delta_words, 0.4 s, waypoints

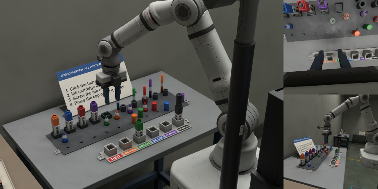R -121 869 1491, 0 100 0, 81 0 59, 37. Base. Camera 1036, 0 49 87, 100 1 0

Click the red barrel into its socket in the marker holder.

R left 130 down 34 away 60 tipaway 0
